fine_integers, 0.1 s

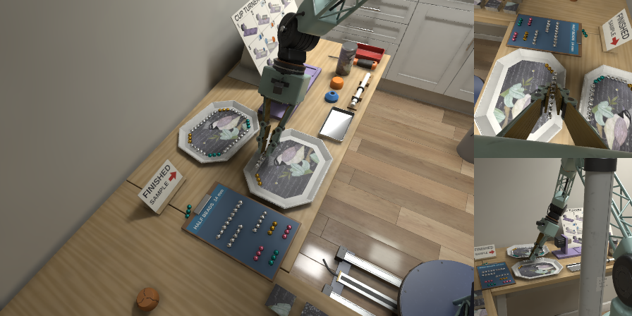R 886 38 59, 1 50 -87, 100 -2 0, 13. Camera 651 550 756, 34 -50 -80, -87 -50 -6
88578,3778,5931,-19529,-19084,-5199,1286

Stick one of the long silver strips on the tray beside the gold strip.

88642,3707,4331,-19535,-19088,-5203,699
